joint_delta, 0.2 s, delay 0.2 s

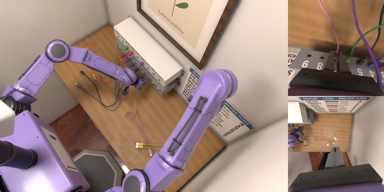R joints 131 17 63 37 2 -145 -116, 595 -234 544, 4 1 -100, 19 -98 0, 4. L joints 106 22 45 84 -90 -47 85, 652 143 121, 50 0 -87, -1 100 0, 14. Torso joints 830. Base. Camera 290 -302 1220, 26 31 -91, 78 -63 1

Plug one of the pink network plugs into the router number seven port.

R497496500491502497499496 L482486509450531504454487
